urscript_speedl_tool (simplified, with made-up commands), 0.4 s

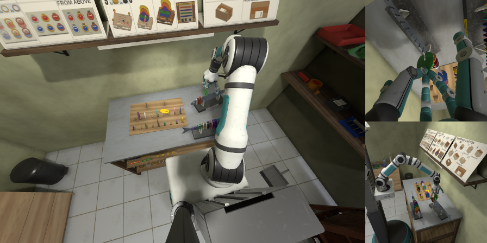R 186 658 696, -10 100 2, -89 -8 -45, 1, tips 0 -8 147, 89 -29 145, 7 7 148, -6 6 149, -89 -29 145. Base. Head -14 59. Camera 897, 0 86 51, 100 0 0

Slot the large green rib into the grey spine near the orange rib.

speedl(in_tool([0.001, -0.001, 0.017, -0.17, 0.03, -0.08]), a=5)
rq_move(255)
set_thumb([0.000, 0.000, 0.000])
set_index([0.000, 0.000, 0.000])
set_middle([0.000, 0.000, 0.000])
set_ring([0.000, 0.000, 0.000])
set_little([0.000, 0.000, 0.000])
set_base([0.000, 0.000, 0.000])
set_head([0.00, 0.00])
